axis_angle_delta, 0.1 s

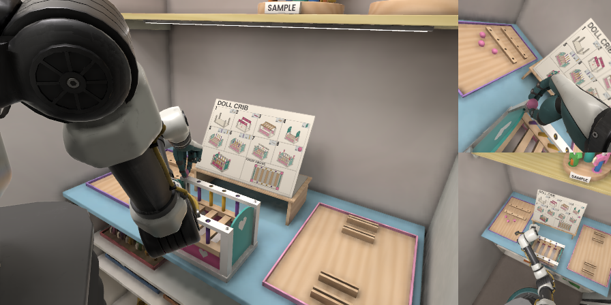R 516 -380 177, 0 0 -100, 83 -55 0, 16, tips 8 31 123, 24 60 125, 8 64 125, -10 43 56, -22 42 50. Base. Camera -291 -217 601, 85 -33 -40, -35 -94 3

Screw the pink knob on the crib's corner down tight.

position: 0.0 0.0 0.1; rotation: -0.01 0.00 -1.00 2.2; gripper: 0.1; thumb: 2.0 3.0 -1.3; index: -0.4 -1.4 -0.6; middle: -0.3 -1.9 -1.0; ring: 0.0 0.0 0.0; little: 0.0 0.0 0.0
base: 0.0 0.0 0.0
